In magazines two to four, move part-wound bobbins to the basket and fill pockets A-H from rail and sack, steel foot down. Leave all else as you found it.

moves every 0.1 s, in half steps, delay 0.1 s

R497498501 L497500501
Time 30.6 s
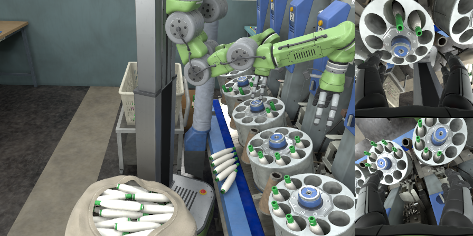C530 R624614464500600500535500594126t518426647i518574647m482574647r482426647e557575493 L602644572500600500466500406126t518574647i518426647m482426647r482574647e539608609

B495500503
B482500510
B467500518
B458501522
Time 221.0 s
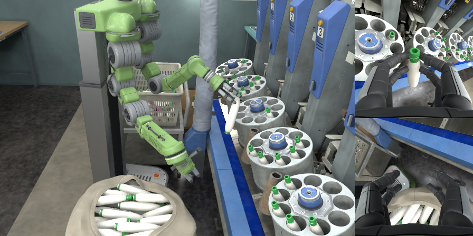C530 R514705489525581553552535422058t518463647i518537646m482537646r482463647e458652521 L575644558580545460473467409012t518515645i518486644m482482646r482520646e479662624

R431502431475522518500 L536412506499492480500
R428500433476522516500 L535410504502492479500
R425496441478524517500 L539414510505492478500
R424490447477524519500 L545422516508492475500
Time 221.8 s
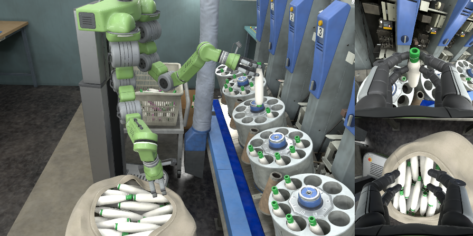C530 R483703464513598516514514402058t518463647i518537646m482537646r482463647e451654527 L597613566595519477479490403012t518515645i518486644m482482646r482520646e492653615

R457474500476518522500 L559488550523486477500
R466476510478516521500 L558498548523488481500
R481484509486510514500 L535500530513494488500
R494494504 L511500511504498495500
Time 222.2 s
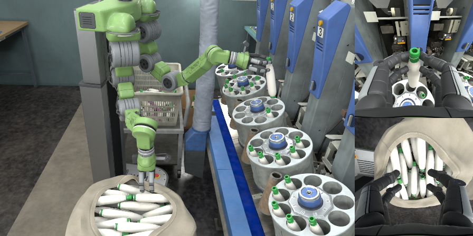C530 R476698464501600500501500400058t518463647i518537646m482537646r482463647e449655534 L609612575599509487486507401012t518515645i518486644m482482646r482520646e496654616

hold
hold
Lt500491496m500521491r500478491
hold
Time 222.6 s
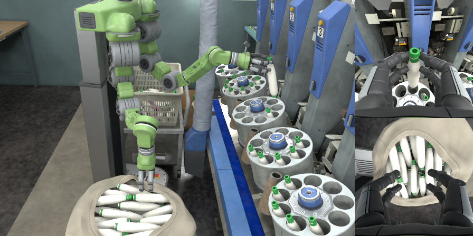C530 R476698464500600500501500400058t518463647i518537646m482537646r482463647e449655534 L609612575599509487486507401012t518515645i518486644m482482646r482520646e496654616

L496498505
R498498504
hold
hold
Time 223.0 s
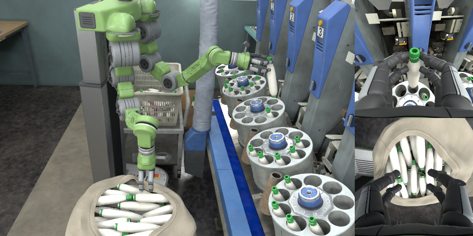C530 R476698465500600500501500400058t518463647i518537646m482537646r482463647e449655534 L609612575599509487486507401012t518515645i518486644m482482646r482520646e496654617

hold
R458500502501500503500 L511532505498500499500e491502511
R414504504500500506500 L522564505
R401514505499502508500 L524574505
R407526505500502511500 L524570505
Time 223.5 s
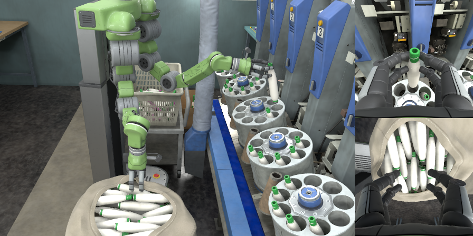C530 R461700465497600500501500400058t518463647i518537646m482537646r482463647e447656538 L613623576599508487486506401012t518515645i518486644m482482646r482520646e494656619

R414542504500500511500 L524568504
R421556502500500511500 L523570501
R433568500500500511500 L525574502
R444578501498500510500 L527576503
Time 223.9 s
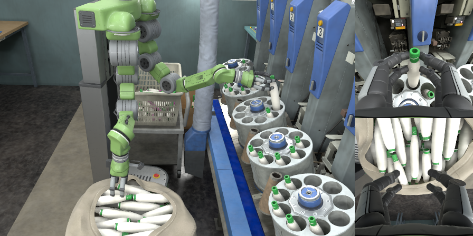C530 R444712465489599501500501400058t518463647i518537646m482537646r482463647e446662541 L619639576599508487486506401012t518515645i518486644m482482646r482520646e494660620

R456584501498502510500 L524572504
R467580502498500510500 L520564504
R478570502497500507500 L516550502
R486558503498500504500 L512538503
